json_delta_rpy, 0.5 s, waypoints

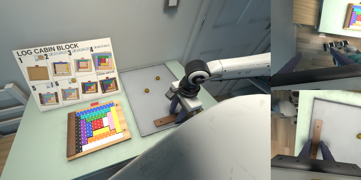R 263 -359 35, 1 0 -100, 97 -26 1, 42. L 260 402 307, 0 0 -100, 0 -100 0, 128. Base. Head -34 48. Camera 135 -44 524, 55 -38 -74, -56 -83 0

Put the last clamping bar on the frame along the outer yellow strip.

{"right": {"position": {"x": 0.2, "y": -0.1, "z": -16.6}}, "left": {"position": {"x": 0.3, "y": -0.1, "z": -0.1}}, "head": {"pan": 0.1, "tilt": 0.0}}
